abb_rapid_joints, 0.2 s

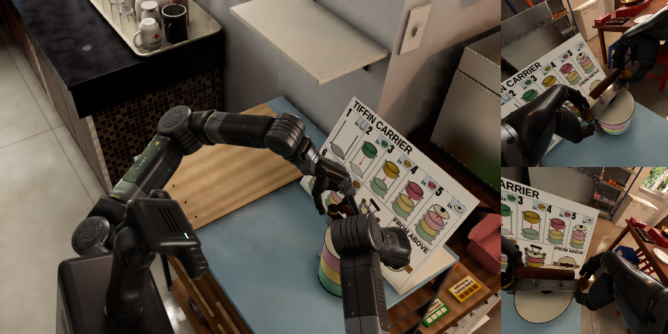R joints 128 29 -82 91 -104 85 -99, 615 -65 200, 6 28 -96, 97 -23 0, 32, tips 15 24 124, 24 70 125, 6 71 125, -10 40 61, -22 40 54. L joints 123 36 -76 92 89 -76 51, 592 78 199, -7 -28 -96, -97 23 0, 30, tips 16 -24 124, 24 -69 125, 6 -69 125, -10 -41 57, -22 -42 52. Torso joints 116. Base. Camera 111 -484 1088, 30 62 -73, 90 -43 1
T_ROB_R: MoveAbsJ [127.5,28.8,-81.9,90.8,-103.7,85.2,-98.6], vmax, fine, tool0;
T_ROB_R: g_MoveTo 31.6;
T_ROB_R: Set_thumb [14.7,23.6,124.0];
T_ROB_R: Set_index [23.5,69.9,125.1];
T_ROB_R: Set_middle [6.0,70.5,124.9];
T_ROB_R: Set_ring [-10.2,39.8,61.1];
T_ROB_R: Set_little [-21.7,40.2,54.2];
T_ROB_L: MoveAbsJ [123.0,36.3,-76.3,91.7,88.8,-76.2,50.9], vmax, fine, tool0;
T_ROB_L: g_MoveTo 30.0;
T_ROB_L: Set_thumb [15.7,-24.0,124.2];
T_ROB_L: Set_index [23.5,-68.8,125.2];
T_ROB_L: Set_middle [6.3,-69.0,125.3];
T_ROB_L: Set_ring [-9.8,-41.2,57.1];
T_ROB_L: Set_little [-22.0,-41.5,51.5];
Set_torso [115.9];
Set_base [0.0,0.0,0.0];

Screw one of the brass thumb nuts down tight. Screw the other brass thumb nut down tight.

T_ROB_R: MoveAbsJ [121.5,32.3,-75.8,85.1,-92.0,75.4,-132.9], vmax, fine, tool0;
T_ROB_R: g_MoveTo 32.0;
T_ROB_R: Set_thumb [14.2,23.7,124.0];
T_ROB_R: Set_index [23.5,70.6,125.1];
T_ROB_R: Set_middle [6.0,70.4,124.9];
T_ROB_R: Set_ring [-10.3,40.3,63.1];
T_ROB_R: Set_little [-21.3,39.0,56.5];
T_ROB_L: MoveAbsJ [128.3,32.6,-82.5,97.2,77.3,-85.8,85.3], vmax, fine, tool0;
T_ROB_L: g_MoveTo 31.2;
T_ROB_L: Set_thumb [15.8,-23.5,124.2];
T_ROB_L: Set_index [23.5,-69.9,125.2];
T_ROB_L: Set_middle [6.2,-69.2,125.3];
T_ROB_L: Set_ring [-9.8,-39.7,61.6];
T_ROB_L: Set_little [-21.4,-39.4,53.5];
Set_torso [117.7];
Set_base [0.2,-0.2,0.0];
